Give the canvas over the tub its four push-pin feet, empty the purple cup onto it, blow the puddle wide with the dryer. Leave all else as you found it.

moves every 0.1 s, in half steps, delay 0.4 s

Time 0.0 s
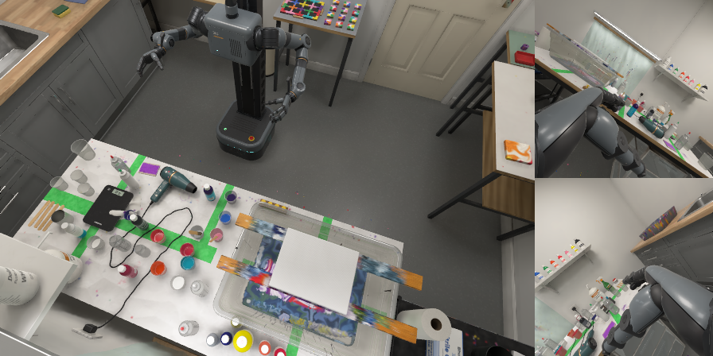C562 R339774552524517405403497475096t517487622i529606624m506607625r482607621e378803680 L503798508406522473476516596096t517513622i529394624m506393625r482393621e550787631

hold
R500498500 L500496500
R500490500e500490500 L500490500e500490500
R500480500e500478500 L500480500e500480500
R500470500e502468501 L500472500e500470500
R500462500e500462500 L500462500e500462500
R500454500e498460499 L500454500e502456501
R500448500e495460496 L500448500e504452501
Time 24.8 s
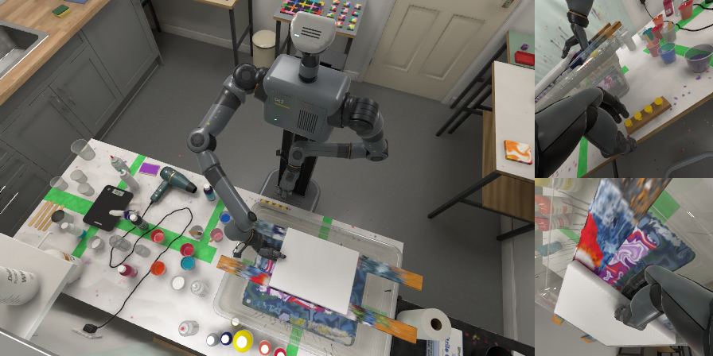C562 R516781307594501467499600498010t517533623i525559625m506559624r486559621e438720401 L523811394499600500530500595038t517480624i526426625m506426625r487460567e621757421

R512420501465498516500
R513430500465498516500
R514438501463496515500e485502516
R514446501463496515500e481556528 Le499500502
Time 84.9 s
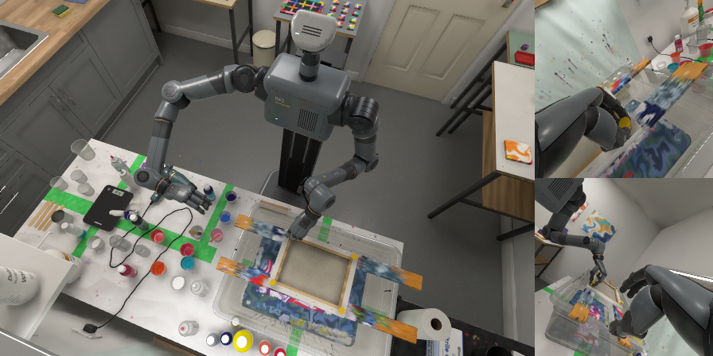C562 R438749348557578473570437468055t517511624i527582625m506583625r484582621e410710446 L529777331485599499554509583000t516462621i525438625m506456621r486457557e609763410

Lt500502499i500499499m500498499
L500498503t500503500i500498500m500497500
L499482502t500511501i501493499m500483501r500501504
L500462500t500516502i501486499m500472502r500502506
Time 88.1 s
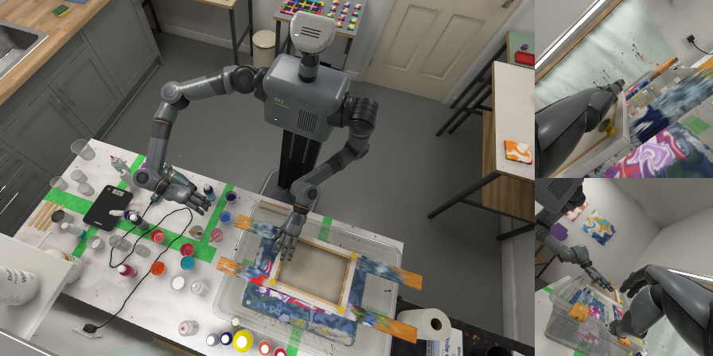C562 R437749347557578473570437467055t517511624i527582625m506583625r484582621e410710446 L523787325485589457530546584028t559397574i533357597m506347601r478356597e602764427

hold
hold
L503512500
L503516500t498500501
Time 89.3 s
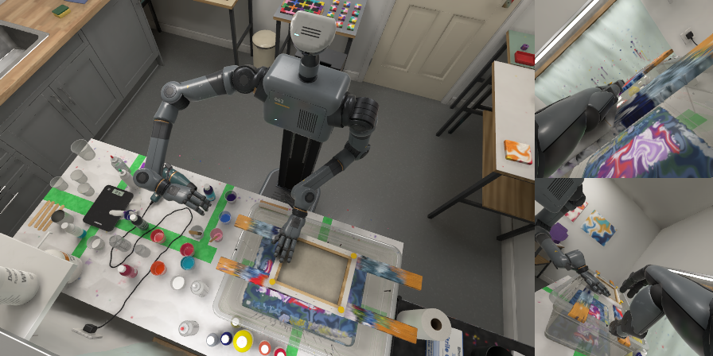C562 R438749347557578473570437467055t517511624i527582625m506583625r484582621e410710446 L523794324485589456530546584028t558397574i533357597m506347601r478356597e602764427

hold
hold
L504498498
L505470496
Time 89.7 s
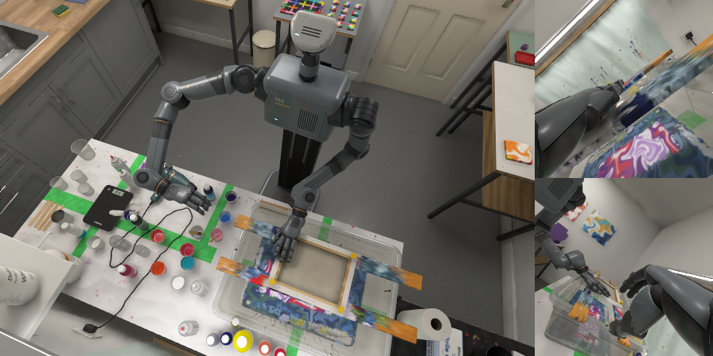C562 R438749347557578473570437467055t517511624i527582625m506583625r484582621e410710446 L523794325484589457530546584028t558397574i533357597m506347601r478356597e602764427

L512444491
L525434491
L554450483e544488489
L584472474e566478490
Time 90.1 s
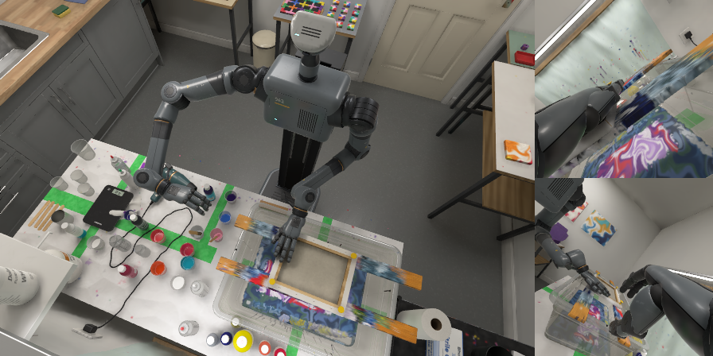C562 R438749347557578473570437467055t517511624i527582625m506583625r484582621e410710446 L523792324485589457530545584028t558397573i533357597m506347601r478356597e603764426

L601484465e572470495
L606490461e574464497
L608496462e572460498
L608498462e567456499
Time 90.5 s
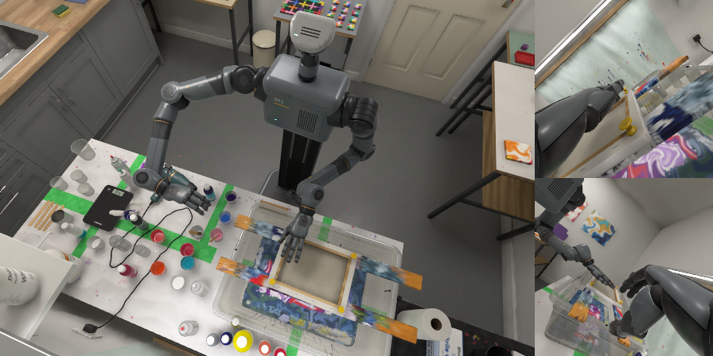C562 R437749347557577473570437467055t517511624i527582625m506583625r484582621e410710446 L531782321485588456529547583028t558397573i533357597m506347601r478356597e608763425

L608502462e561454500
L609510464e554454499
L604516464e544460499
L593524468e532470497
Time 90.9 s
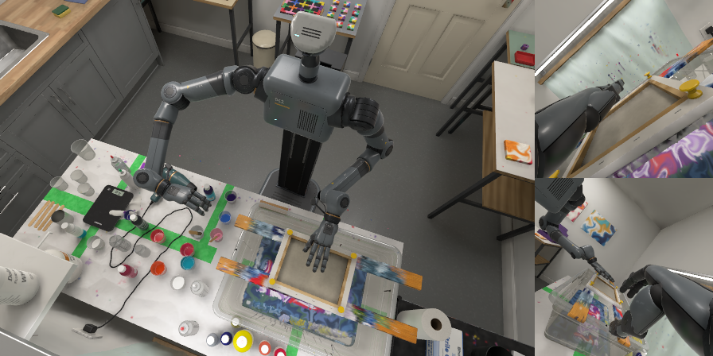C562 R438749347557578473570437467055t517511624i527582625m506583625r484582621e410710446 L555780313484588456529547583028t558397573i533357597m506347601r478356597e624755424

L563538478e508492499
L534550489e488512503
L514548495e478520506
L503538500e478520506
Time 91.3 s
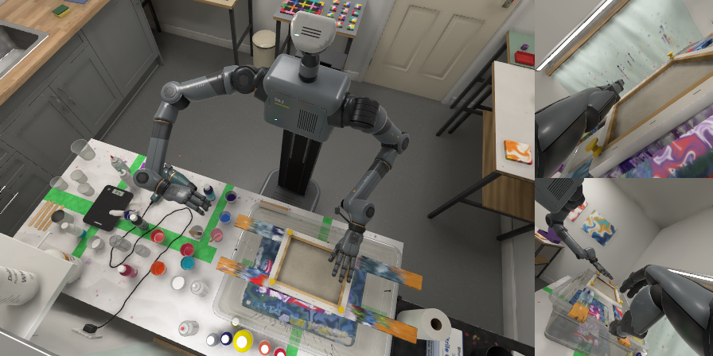C562 R438749347557578473570437467055t517511624i527582625m506583625r484582621e410710446 L580783304484588456529547583028t558397573i533357597m506347601r478356597e638743423

L499520502e488512503
hold
hold
hold
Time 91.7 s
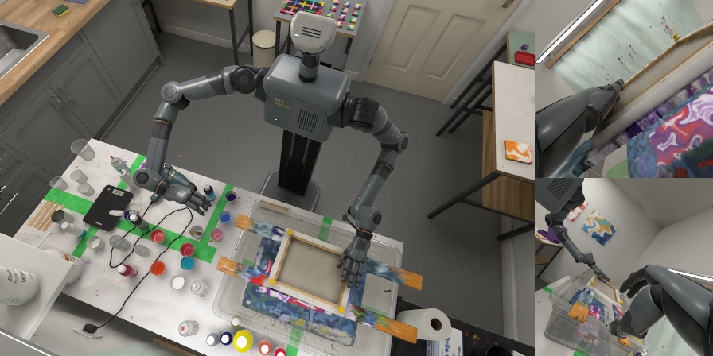C562 R438749347557578473570437467055t517511624i527582625m506583625r484582621e410710446 L585792303485588456529547583028t558397573i533357597m506347601r478356597e636745423

L500514500
L500518500
L502520501
L504522505
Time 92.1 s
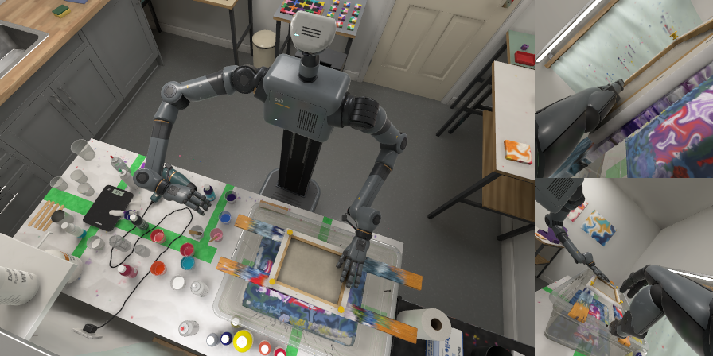C562 R438749347557578473570437467055t517511624i527582625m506583625r484582621e410710446 L585792303485588456530547583028t558397573i533357597m506347601r478356597e635746423

L502524507
L502526507
L501528506
L499528504
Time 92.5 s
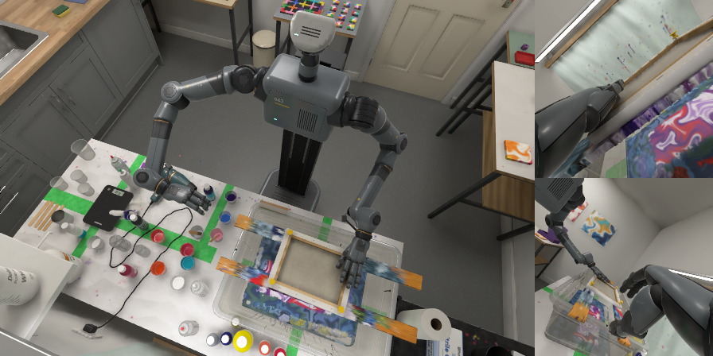C562 R437749347557578473570437467055t517511624i527582625m506583625r484582621e410710446 L585793302485588456530547583028t558397573i533357597m506347601r478356597e635746423

L502532504
L503534502
hold
L504534505
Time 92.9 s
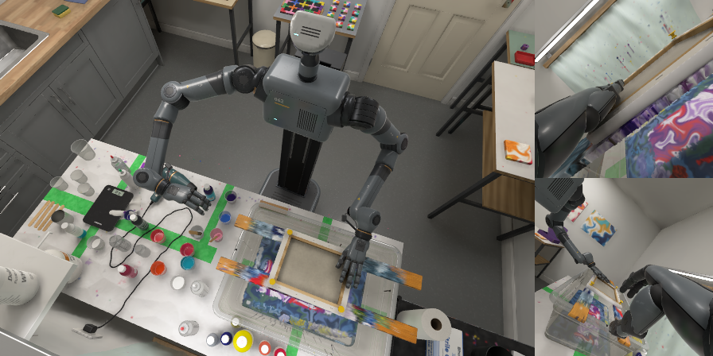C562 R437749347557578473570437467055t517511624i527582625m506583625r484582621e410710446 L585793303485589456530546583028t558397573i533357597m506347601r478356597e636746422

hold
hold
L505530506
L505528506
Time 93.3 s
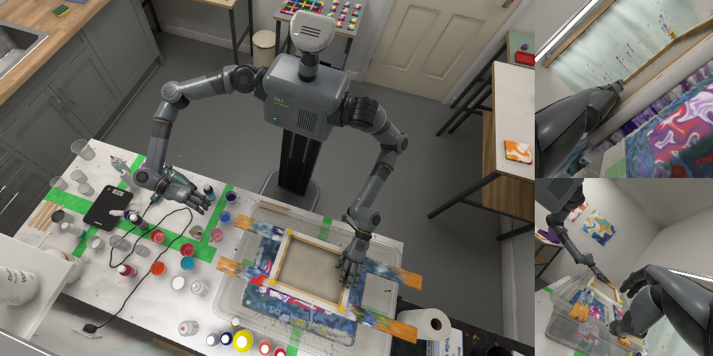C562 R437749348557577473570437467055t517511624i527582625m506583625r484582621e410710446 L585793303485589457530546584028t558397573i533357597m506347601r478356597e636745422

L504528501
L502526494
L502526497
L505526504
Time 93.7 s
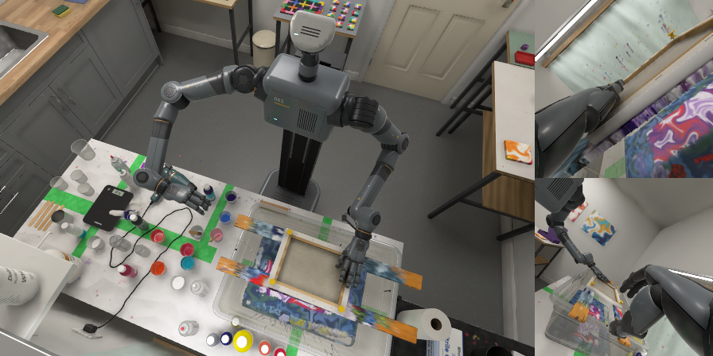C562 R437749347557577473570437467055t517511624i527582625m506583625r484582621e410710446 L585793303485589457531545584028t558397573i533357597m506347601r478356597e636745422

L508528503
L507528501
L503528502
L498528503
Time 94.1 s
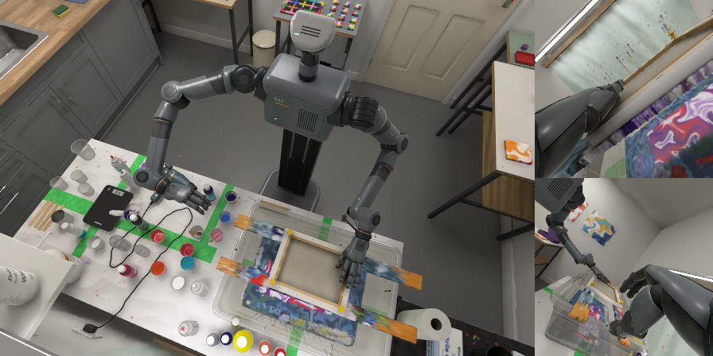C562 R438749348557577473570437467055t517511624i527582625m506583625r484582621e410710446 L585793303485589456530546583028t558397573i533357597m506347601r478356597e636746422

L500528503
L504530501
hold
hold
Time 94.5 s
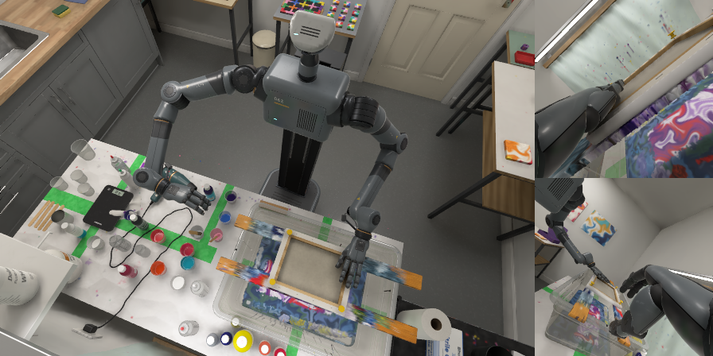C562 R437749348557577473570437467055t517511624i527582625m506583625r484582621e410710446 L585793303485589456530546583028t558397573i533357597m506347601r478356597e636746422

hold
hold
L504522501
L504518501
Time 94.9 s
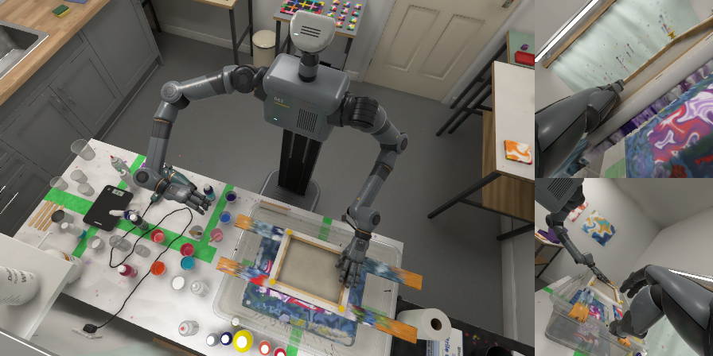C562 R437749348557577473570437467055t517511624i527582625m506583625r484582621e410710446 L585793303485589457530546583028t558397573i533357597m506347601r478356597e636746422

L506526505
L507534511
L509536505
L511536496
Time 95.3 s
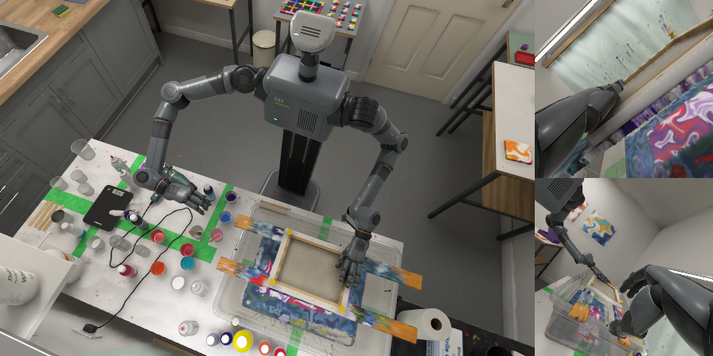C562 R437749347557577473570437467055t517511624i527582625m506583625r484582621e410710446 L585793303485589457530546584028t558397573i533357597m506347601r478356597e636745422

L506534492
L498534493
L496534499
L496534505
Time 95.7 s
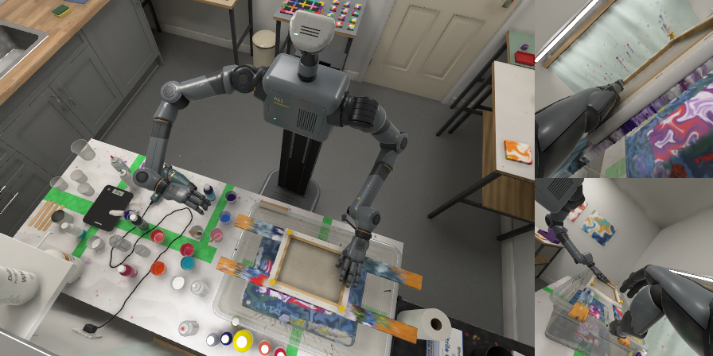C562 R437749348557577472570437467055t517511624i527582625m506583625r484582621e410710446 L585793303485589456531546583028t558397573i533357597m506347601r478356597e636745422

L502536504
R499502494 L506538502
hold
hold
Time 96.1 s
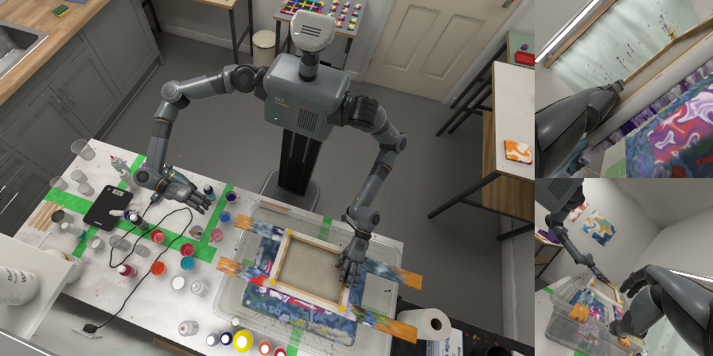C562 R438749348557577473570437468055t517511624i527582625m506583625r484582621e410710446 L584793303485589456530546583028t558397573i533357597m506347601r478356597e635746422

hold
hold
L506530499
L506524499
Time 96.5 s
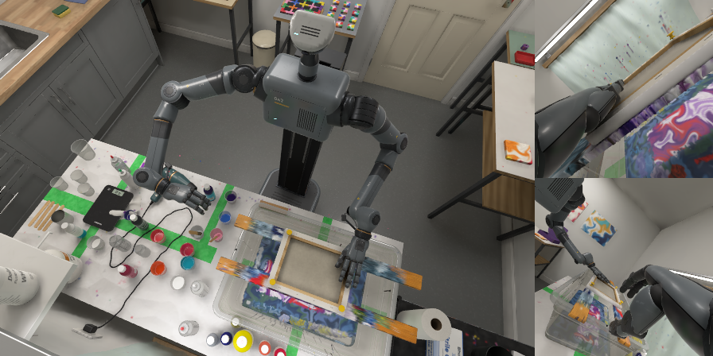C562 R437749348557577473570437468055t517511624i527582625m506583625r484582621e410710446 L584793303485589457531546584028t558397573i533357597m506347601r478356597e636746422

L508534503
L508546506
L509548505
L511548499
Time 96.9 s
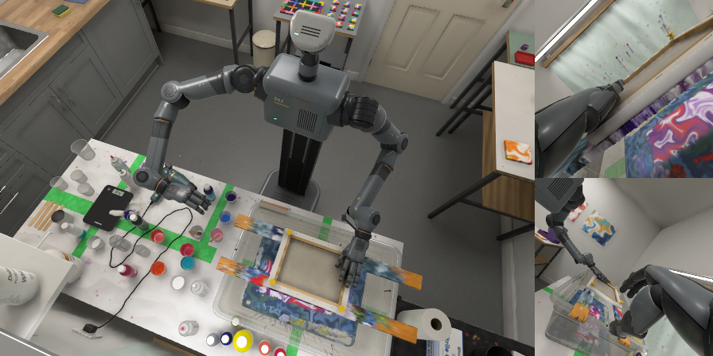C562 R437749348557577473570437467055t517511624i527582625m506583625r484582621e410710447 L585793303485589457531545584028t558397573i533357597m506347601r478356597e636745422

L506548495
L502546494
L498546499
L500546503
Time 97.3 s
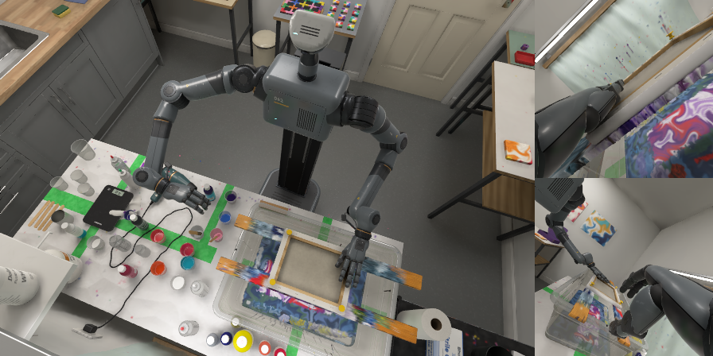C562 R437749348557577472570437468055t517511624i527582625m506583625r484582621e410710447 L585793303485589457531546583028t558397573i533357597m506347601r478356597e635746422

L503548502
L507550501
hold
hold
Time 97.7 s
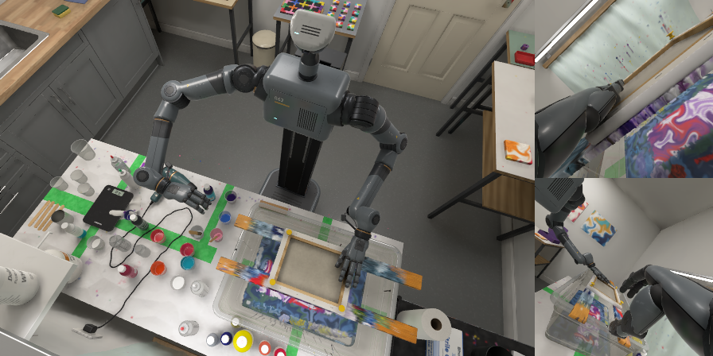C562 R438748348557577472570437468055t517511624i527582625m506583625r484582621e410710446 L584793303485589457530546583028t558397573i533357597m506347601r478356597e635746422

hold
L507522498
L506494495
L503464490
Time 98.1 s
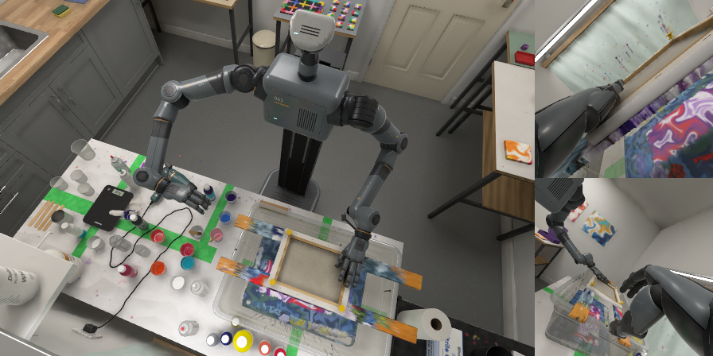C562 R437749348557577472570437468055t517511624i527582625m506583625r484582621e410710446 L584793304485589457531545584028t558397573i533357597m506347601r478356597e636745422

L497440485493504502500
L483442466496516502500
R500500503 L471458439499528502500
L462478415499538502500
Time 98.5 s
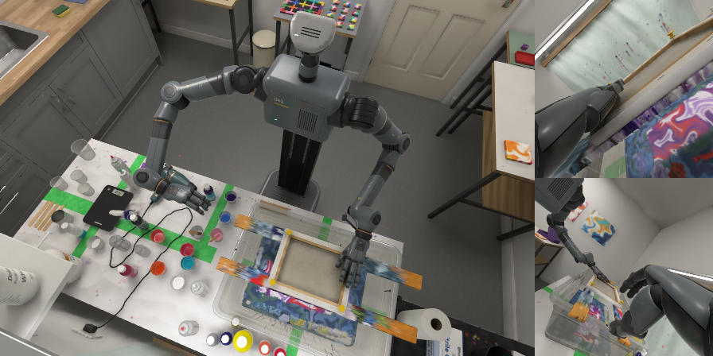C562 R437749347557578473570437467055t517511624i527582625m506583625r484582621e410710447 L585792303486590458530544584028t558397573i533357597m506347601r478356597e637744422

L459490400500544500500
L465498405500542500500
L472498415500536500500e470430370
L473502424499534502500
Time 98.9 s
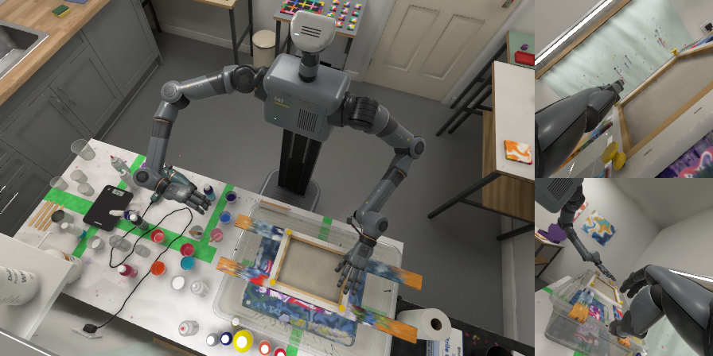C562 R438748347557578473570437467055t517511624i527582625m506583625r484582621e410710447 L579781291476588460545547576028t558397573i533357597m506347601r478356597e646731402

L472512422500536500500e428488393
L472522422500534500500
L477540442500524500500
L486550466500514500500
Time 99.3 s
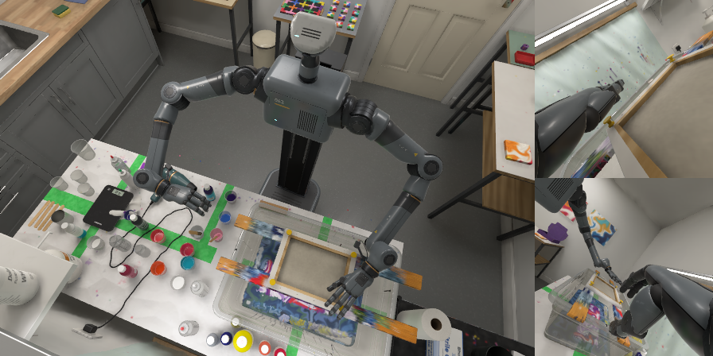C562 R438749347557578473570437467055t517511624i527582625m506583625r484582621e410710446 L571781272465588468565547559028t558397573i533357597m506347601r478356597e640716372

L496546489
L502530501498500499500
L503516502t499500500
Lt500500501
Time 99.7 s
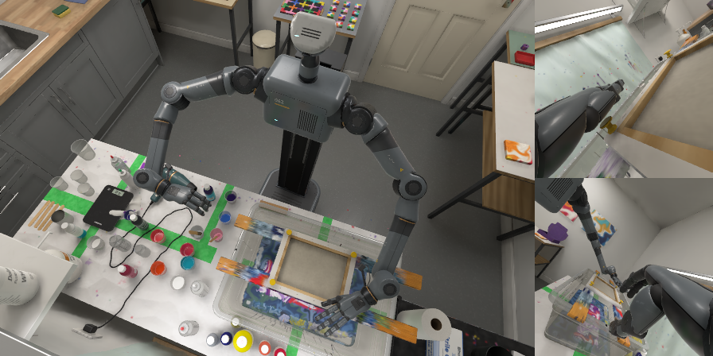C562 R438749346557578473570437467055t517511624i527582625m506583625r484582621e410710447 L565789259459588476576547546028t558397573i533357597m506347601r478356597e622721357

hold
hold
L500508500
L499512502
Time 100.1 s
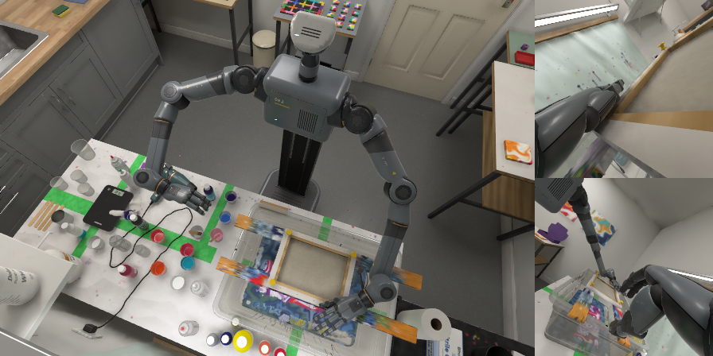C562 R438749347557578473570437467055t517511624i527582625m506583625r484582621e410710446 L566793259460588476576547545028t558397573i533357597m506347601r478356597e620724356

L502514501t500499499
L504516501
L504518501
L505520504t497499500
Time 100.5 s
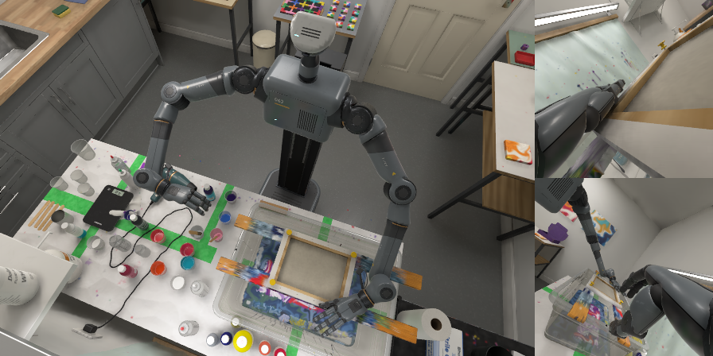C562 R438749347557578473570437467055t517511624i527582625m506583625r484582621e410710446 L565793259460588475576547545029t559397574i533357597m506347601r478356597e619724356

L504522505t495499500
L502526504t496499501
L503528502t500500501
L503528502t500500501
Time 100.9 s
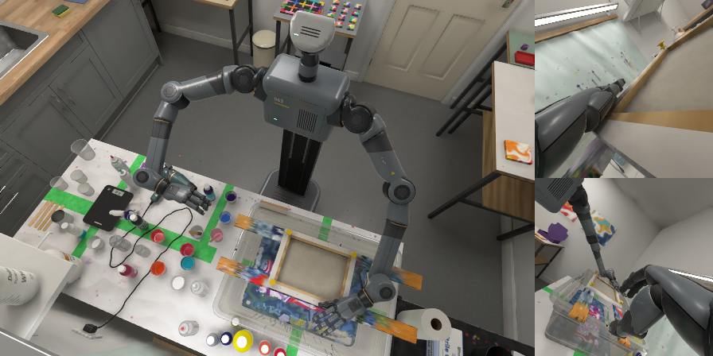C562 R437749347557577473570437467055t517511624i527582625m506583625r484582621e410710447 L565793260460588475576547545029t560397573i533357597m506347601r478356597e619725356

L503528502t501500500
hold
hold
L503500500
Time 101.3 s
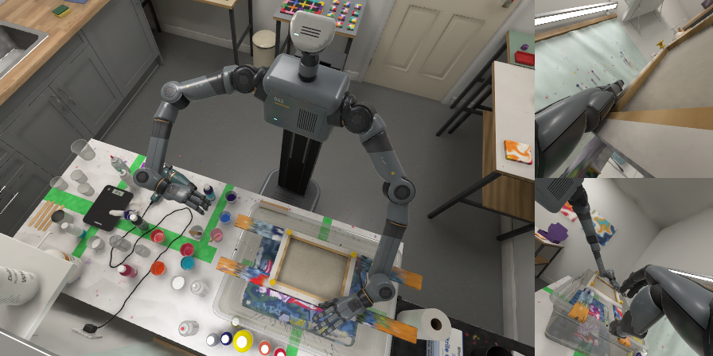C562 R437749348557577473570437467055t517511624i527582625m506583625r484582621e410710447 L565794260460589475576547545028t558397574i533357597m506347601r478356597e619725356

L502472497
L496448495499498504500t501500500
L487434500499492502500
L470450512499480502500
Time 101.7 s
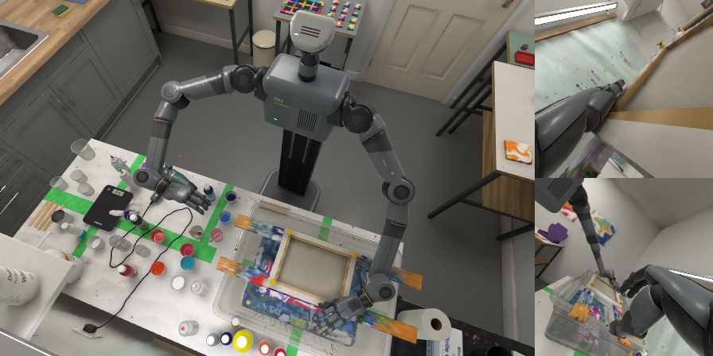C562 R437749347557577473570437467055t517511624i527582625m506583625r484582621e410710446 L566793260461589476577546545028t558397574i533357597m506347601r478356597e620724356

R496500505 L451470518499468502500
L440486519500462500500
L435492518500458500500t498499500
L437496519500454500500
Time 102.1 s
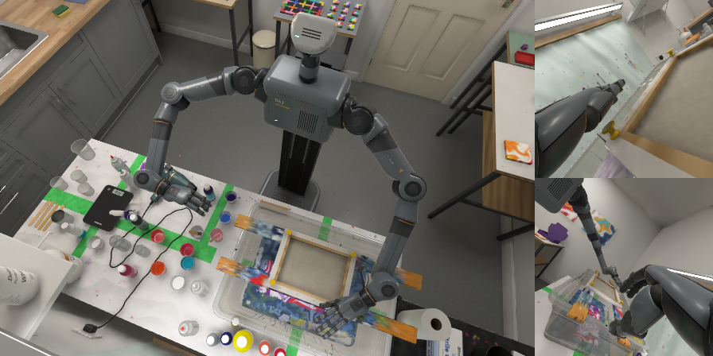C562 R438749346557578473570437467055t517511624i527582625m506583625r484582621e410710446 L564783259462589474574546549029t560397574i533357597m506347601r478356597e625719357

R501500498 L440496519498454499500
R502500501 L440496519498454499500t500501500
L437498519498454499500t501501500
L435502518498454499500t499500500
